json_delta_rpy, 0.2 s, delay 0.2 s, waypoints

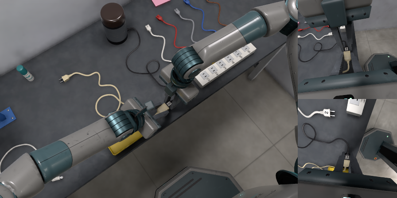R 498 -93 52, -2 16 -99, -100 -8 1, 21. L 494 -50 55, 5 -65 -76, -100 -7 0, 28. Camera 292 141 944, 28 -19 -94, -58 -82 -1

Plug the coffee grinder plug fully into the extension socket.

{"right": {"position": {"x": -1.7, "y": 3.4, "z": 1.1}, "rotation": {"roll": 0.9, "pitch": -0.1, "yaw": -1.4}, "grip": 0.01}, "left": {"position": {"x": -0.8, "y": -3.3, "z": -0.1}, "rotation": {"roll": -0.5, "pitch": -0.1, "yaw": -0.4}, "grip": 0.00}}
